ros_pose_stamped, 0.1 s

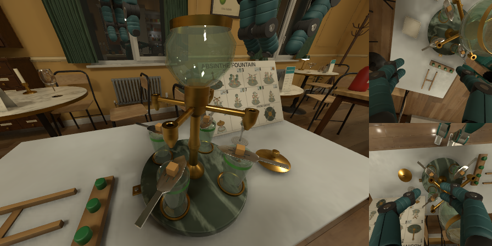R 383 -113 313, 1 0 -100, -34 94 -1, 38, tips 0 -28 145, 12 27 146, -12 27 146. L 478 118 337, 0 -1 -100, -81 -59 0, 104, tips 0 61 146, 12 -60 147, -12 -60 147. Base. Head 1 30. Camera 198 2 301, 87 1 -50, 2 -100 0
right_pose: {position: {x: 0.3829, y: -0.1134, z: 0.3131}, orientation: {x: -0.175, y: 0.985, z: -0.003, w: 0.006}}
right_gripper: {position: 0.0380}
right_thumb: {thumb_x: 0.0000, thumb_y: -0.0282, thumb_z: 0.1451}
right_index: {index_x: 0.0115, index_y: 0.0269, index_z: 0.1462}
right_middle: {middle_x: -0.0115, middle_y: 0.0270, middle_z: 0.1462}
left_pose: {position: {x: 0.4778, y: 0.1178, z: 0.3367}, orientation: {x: 0.891, y: -0.454, z: 0.002, w: 0.003}}
left_gripper: {position: 0.1041}
left_thumb: {thumb_x: 0.0000, thumb_y: 0.0612, thumb_z: 0.1456}
left_index: {index_x: 0.0115, index_y: -0.0600, index_z: 0.1469}
left_middle: {middle_x: -0.0115, middle_y: -0.0600, middle_z: 0.1466}
base: {forward: 0.0000, left: 0.0000, turn_left: 0.000}
head: {pan: 0.017, tilt: 0.523}

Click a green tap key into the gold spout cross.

right_pose: {position: {x: 0.3400, y: -0.0772, z: 0.3099}, orientation: {x: -0.175, y: 0.985, z: -0.001, w: 0.003}}
right_gripper: {position: 0.0386}
right_thumb: {thumb_x: 0.0000, thumb_y: -0.0282, thumb_z: 0.1450}
right_index: {index_x: 0.0115, index_y: 0.0272, index_z: 0.1462}
right_middle: {middle_x: -0.0115, middle_y: 0.0273, middle_z: 0.1463}
left_pose: {position: {x: 0.4794, y: 0.1216, z: 0.3251}, orientation: {x: 0.891, y: -0.454, z: 0.002, w: 0.001}}
left_gripper: {position: 0.1045}
left_index: {index_x: 0.0115, index_y: -0.0604, index_z: 0.1468}
left_middle: {middle_x: -0.0115, middle_y: -0.0606, middle_z: 0.1464}
base: {forward: 0.0001, left: -0.0001, turn_left: 0.000}
head: {pan: 0.020, tilt: 0.523}
